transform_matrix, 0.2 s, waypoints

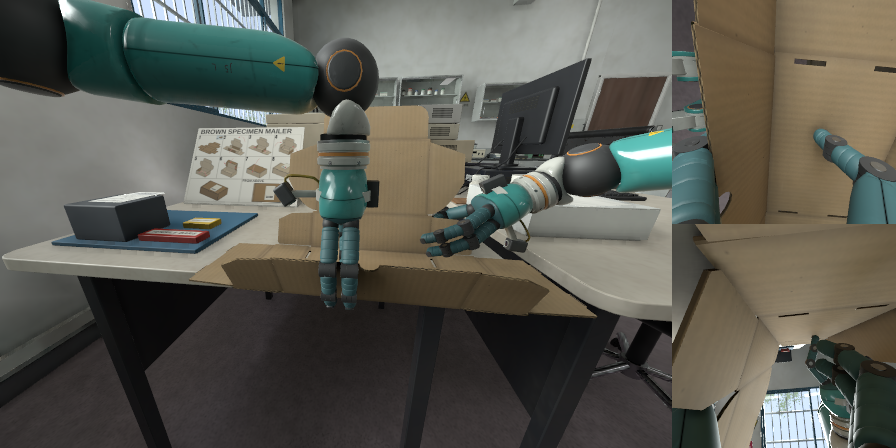R 558 -101 49, 1 89 -46, -100 4 5, 71, tips 0 -46 145, 12 43 147, -12 43 147. L 450 33 19, -2 -1 -100, 100 1 -2, 64, tips 0 41 145, 12 -39 146, -12 -40 146. Base. Head 7 18. Camera 185 11 185, 94 11 -31, 12 -99 0
right matrix: -0.058 -0.998 0.012 0.558 -0.462 0.037 0.886 -0.101 -0.885 0.046 -0.463 0.049; gripper: 0.071; thumb: 0.000 -0.046 0.145; index: 0.012 0.043 0.147; middle: -0.012 0.043 0.147
left matrix: -0.006 1.000 -0.019 0.450 1.000 0.006 -0.008 0.033 -0.007 -0.019 -1.000 0.019; gripper: 0.064; thumb: 0.000 0.041 0.145; index: 0.012 -0.039 0.146; middle: -0.012 -0.040 0.146
base: 0.000 0.000 0.000
head: 0.119 0.320

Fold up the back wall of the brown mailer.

right matrix: 0.092 -0.995 0.032 0.549 -0.513 -0.020 0.858 -0.099 -0.853 -0.096 -0.512 0.042; gripper: 0.057; thumb: 0.000 -0.040 0.145
left matrix: 0.001 0.999 -0.054 0.449 1.000 -0.001 -0.006 0.034 -0.006 -0.054 -0.999 0.007; gripper: 0.048; thumb: 0.000 0.039 0.146; index: 0.012 -0.035 0.146; middle: -0.012 -0.036 0.147
head: 0.118 0.318
